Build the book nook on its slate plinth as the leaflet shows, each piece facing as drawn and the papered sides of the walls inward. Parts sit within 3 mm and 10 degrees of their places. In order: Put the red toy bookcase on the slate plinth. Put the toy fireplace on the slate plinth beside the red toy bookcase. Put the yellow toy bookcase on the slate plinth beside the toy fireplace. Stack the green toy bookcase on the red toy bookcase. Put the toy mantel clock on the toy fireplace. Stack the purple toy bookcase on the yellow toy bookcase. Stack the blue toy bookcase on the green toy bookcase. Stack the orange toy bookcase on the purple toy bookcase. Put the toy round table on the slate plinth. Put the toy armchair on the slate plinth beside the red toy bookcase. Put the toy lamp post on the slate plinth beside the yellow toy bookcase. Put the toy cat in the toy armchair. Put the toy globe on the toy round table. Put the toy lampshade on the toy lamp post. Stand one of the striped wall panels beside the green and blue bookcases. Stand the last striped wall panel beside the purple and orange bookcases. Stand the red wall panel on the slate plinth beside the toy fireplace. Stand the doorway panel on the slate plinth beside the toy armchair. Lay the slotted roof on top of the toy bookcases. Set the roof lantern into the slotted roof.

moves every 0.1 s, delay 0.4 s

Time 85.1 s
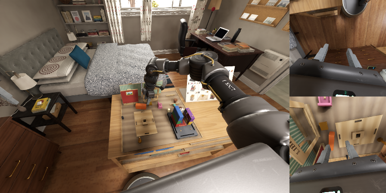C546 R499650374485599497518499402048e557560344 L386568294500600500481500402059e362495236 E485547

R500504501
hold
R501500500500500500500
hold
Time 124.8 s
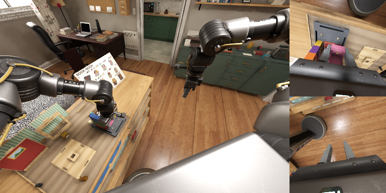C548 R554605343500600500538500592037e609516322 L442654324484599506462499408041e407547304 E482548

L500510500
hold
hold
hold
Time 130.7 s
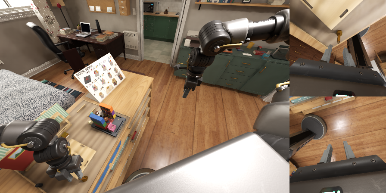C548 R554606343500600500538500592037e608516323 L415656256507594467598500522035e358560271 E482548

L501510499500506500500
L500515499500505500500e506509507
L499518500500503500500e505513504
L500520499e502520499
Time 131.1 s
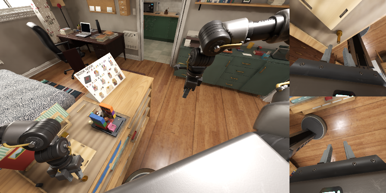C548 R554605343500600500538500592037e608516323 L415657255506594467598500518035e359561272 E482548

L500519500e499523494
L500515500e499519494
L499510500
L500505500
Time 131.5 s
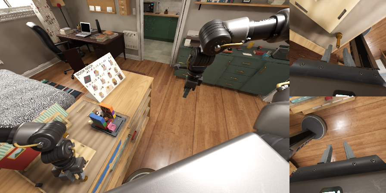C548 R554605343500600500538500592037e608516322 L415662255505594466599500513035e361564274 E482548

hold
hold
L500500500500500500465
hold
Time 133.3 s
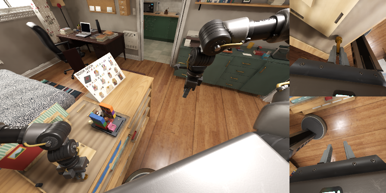C548 R554605343500600500538500592037e609516323 L417664259501594466600500502011e364568277 E482548

L517465549500542500500e559447532
L517467547500541500500e556450523
L516471547500541500500e552458516
L516477548500541500500
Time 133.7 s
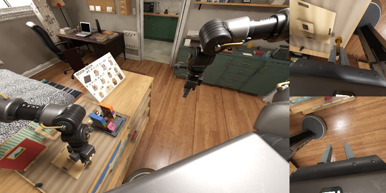C548 R554605343500600500538500592037e608516322 L422652274486594469592500460011e378557290 E482548

L516487548500541500500
L517496549501542500500
L517506549501542500500
L517512549501542500500
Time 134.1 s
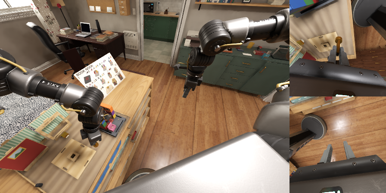C548 R554605343500600500538500592037e608516323 L430639296470594483548500412011e404535301 E482548

L517516549500542500500
L517517549500542499500
L517517548501541499500e503519504
L516518545501539499500e495523503
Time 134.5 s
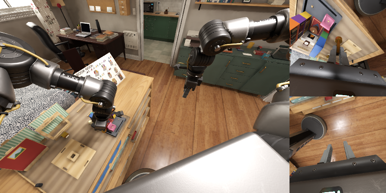C548 R554605343500600500538500592037e608516322 L437640315466594502492500400011e417534304 E482548

L512522537501533500500
L509524529501525500500
L506525518501516499500
L503522508500508499500
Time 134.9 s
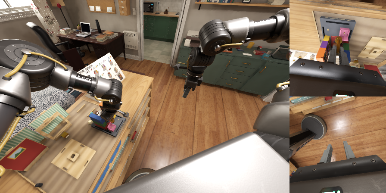C548 R554605343500600500538500592037e608516322 L444646334473594520440499420011e421540306 E482548

L501517502
L500510500
L500505500
hold
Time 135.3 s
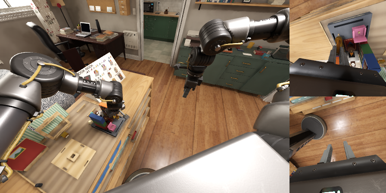C548 R554605343500600500538500592037e608516322 L447656343479594527421500438011e421548307 E482548

hold
hold
hold
hold
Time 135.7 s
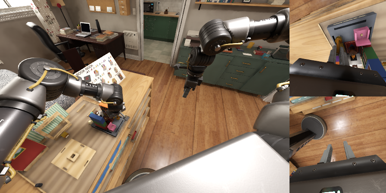C548 R554605343500600500538500592037e608516322 L447658343479594527421500439011e422550307 E482548

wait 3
L500501499500501500500
L500503499
L500504499
L500505499
L499505499
L499505500
L499506500
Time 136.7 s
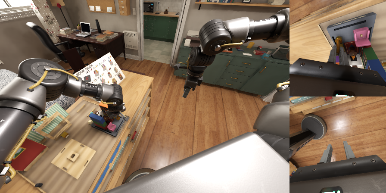C548 R554605343500600500538500592037e608516322 L447659343479594527421500439011e422550307 E482548

L499507500
hold
hold
L499506500
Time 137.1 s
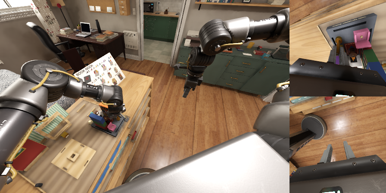C548 R554605343500600500538500592037e608516323 L447660343479594527421500439011e422552307 E482548

L499504500
L499501500
L499499500
L499497500
L499496500
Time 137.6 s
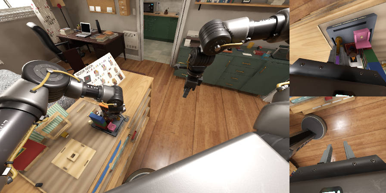C548 R554605343500600500538500592037e608516323 L447660343479594528421500439011e422552308 E482548

L500496500
hold
hold
hold
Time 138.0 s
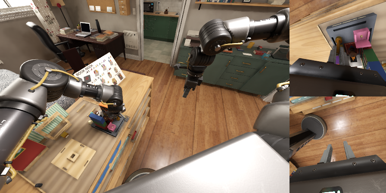C548 R554605343500600500538500592037e608516322 L447660343479594527421500439011e422551307 E482548

hold
hold
hold
hold
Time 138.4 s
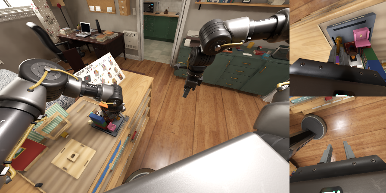C548 R554605343500600500538500592037e608516322 L447659343479594527421500439011e422551307 E482548

hold
L500501500
L500502500
L500503499
L500504499
L500504500
L500504500
L501505499
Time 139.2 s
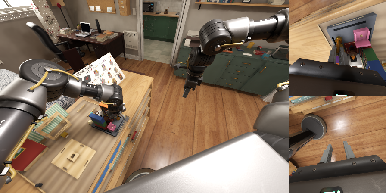C548 R554605343500600500538500592037e608516322 L447660343479594527421500439011e422551307 E482548

L501505499
hold
hold
L500501499500500499515
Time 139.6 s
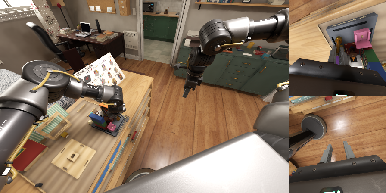C548 R554605343500600500538500592037e608516322 L447661343479594527421500439011e422552307 E482548

hold
hold
L500499500
L500499500
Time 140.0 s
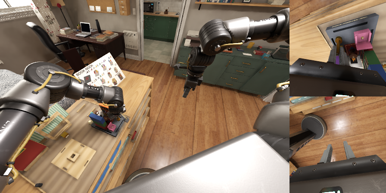C548 R554605343500600500538500592037e608516322 L447662343479594527421500439011e422553307 E482548

hold
hold
L500496500
L500490500
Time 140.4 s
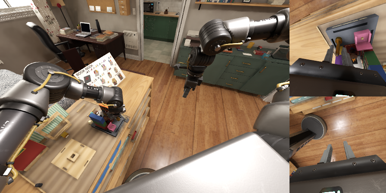C548 R554605343500600500538500592037e608516322 L447662343480594527421500439026e422553307 E482548

L500480500
L499470499
L498461497500497500500
L494457494500493500503
L488461487499485500500
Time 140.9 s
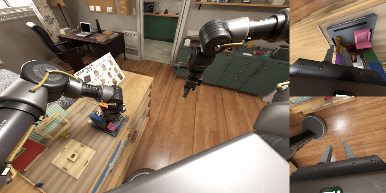C548 R554605343500600500538500592037e608516322 L447660343480594527421500439026e422552307 E482548

L481468480499476499504
L474479472499467499500
L469485468499461499500
L466489464498458498500e477490492
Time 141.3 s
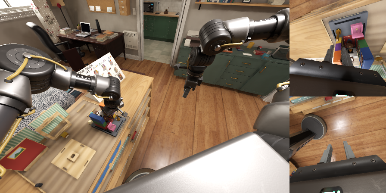C548 R554605343500600500538500592037e608516322 L446644341478594526425501434029e419541306 E482548

L466490463499457498504e477485490
L465490463499456498500e471486487
L466490462499456498500
L465489462500456498500
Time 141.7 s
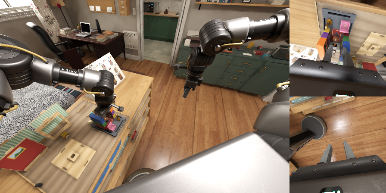C548 R554605343500600500538500592037e608516322 L435636330471595513462501407030e412534303 E482548

L466490463500457498503
L465491463500457498500
L466492463500457498500
L467497463501457499500e451502464
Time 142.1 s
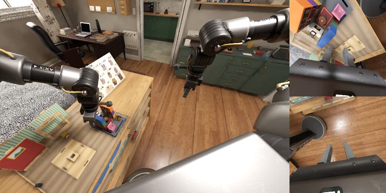C548 R554605343500600500538500592037e608516322 L421631315472596494521501402034e400528298 E482548

L467502463501457499500e453506461
L467511463501457499500e452513457
L466517463501457499500
L466522464501458500500
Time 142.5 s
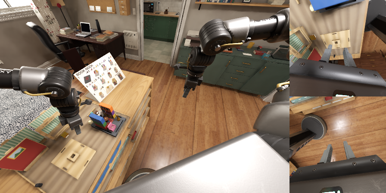C548 R554605343500600500538500592037e608516322 L406628299484597480578500438037e375528283 E482548

L466523464502458500500
L467524464502457500500
L467524463502457501500
L467524463501458501500
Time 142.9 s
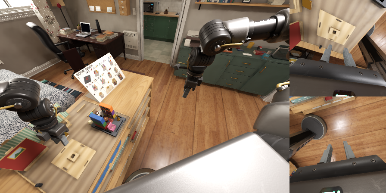C548 R554605343500600500538500592037e608516322 L393634284498597476600500493037e356535264 E482548

L467524464502458501500
L467523464502458502500
Re500500500 L468524465501459502500e493524431
L470526467501462502500e499523439
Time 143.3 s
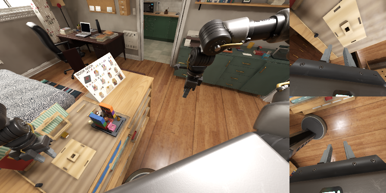C548 R554605343500600500538500592037e608516322 L379644270511598482586500551037e342546239 E482548

L474527472501467501500
L481526480500476501500
L488525487500485501500
L495519495500493501500
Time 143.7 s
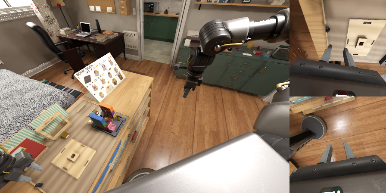C548 R554605343500600500538500592037e608516322 L367652257517598491550500587037e338553217 E482548

L499512499
L500505501
hold
hold
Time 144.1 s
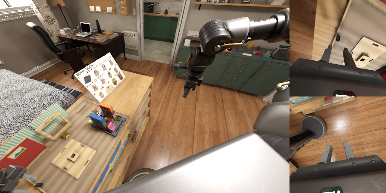C548 R554605343500600500538500592037e608516323 L360663250517598496521500598037e339558204 E482548

hold
hold
hold
L500501500500497500500
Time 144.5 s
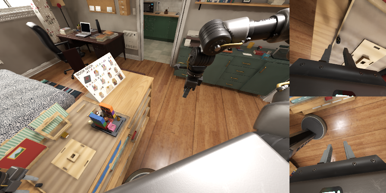C548 R554605343500600500538500592037e608516322 L360665250517598496520500598037e339559205 E482548

L500503500500493500500
L500506500500488500500
L500509500500486500500
L500513500500487500500
L500516500500491500500
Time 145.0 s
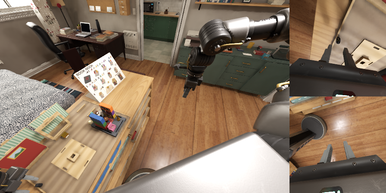C548 R554605343500600500538500592037e608516322 L360665250517598497516500599037e339559204 E482548

L500518500500495500500
L500517500
L500513499
L500509499e501507500
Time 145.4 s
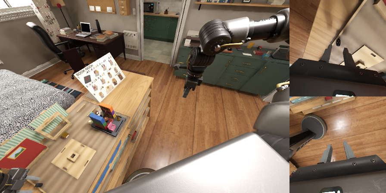C548 R554605343500600500538500592037e608516323 L360670250518598500500500600037e339560204 E482548

Le501506497
hold
hold
L500500500500500500463
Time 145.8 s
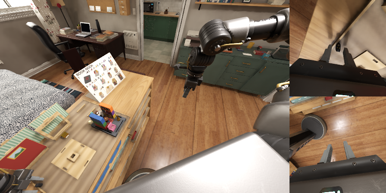C548 R554605343500600500538500592037e608516322 L360676250518598500498500600037e339563207 E482548

hold
hold
hold
hold
hold
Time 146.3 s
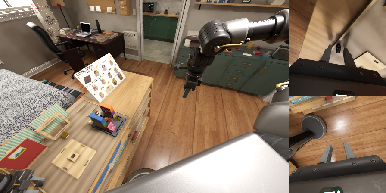C548 R554605343500600500538500592037e608516323 L360677250518598500498500600037e339565207 E482548

hold
L500500500
hold
hold
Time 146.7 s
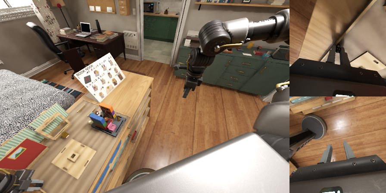C548 R554605343500600500538500592037e608516323 L360677250518598500498500600014e339565207 E482548

L501498500500501500500
L503495501500503500500
L509492504500508500500
L517490507500516500500
L529489512500526500500e499500525
L537490515500533500500e499499535
L543490518500539500500e501501546
L545491517500541500500e505502554
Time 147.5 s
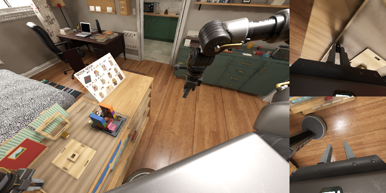C548 R554605343500600500538500592037e608516323 L364674251518598498509500600014e339564209 E482548

L546492517500542500500
L545492517500542500500
L546491518500542500500
L546491518500541500500
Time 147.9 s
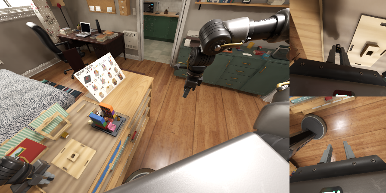C548 R554605343500600500538500592037e608516322 L380670257514599491557500582014e340564226 E482548

L546491518499542500500
L544492519499542500500e541500570
L540492523500542500500e546497565
L536491528500541500500e547494557
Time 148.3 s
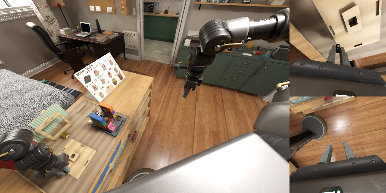C548 R554605343500600500538500592037e608516322 L396667264507599485590500543014e345566245 E482548

L530491534500541500500e544492547
L525491539500542500500e543490540
L521492542500542500500e539487533
L521491545501542500500e541478531
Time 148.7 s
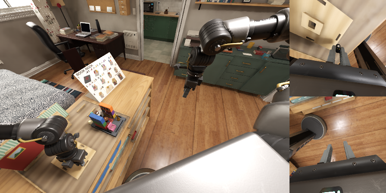C548 R554605343500600500538500592037e608516322 L413663272497599483599500485014e360566273 E482548

L520491545501542500500e542475528
L521491545500542500500e539478523
L520491544500542500500e533483517
L520491544500542500500
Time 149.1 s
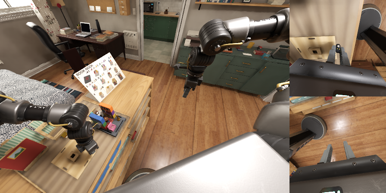C548 R554605343500600500538500592037e608516322 L423660288488598487574500432014e378562290 E482548

L519492544501542500500e524493510
L518496541500539500500e520497508
L515502535500533500500e519499507
L512507528501526500500
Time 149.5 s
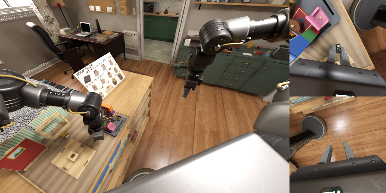C548 R554605343500600500538500592037e608516322 L431656306483598496523500403014e394553299 E482548

L508515516501517499500
L504518507500508499500
L500515502500503500500
L500509501
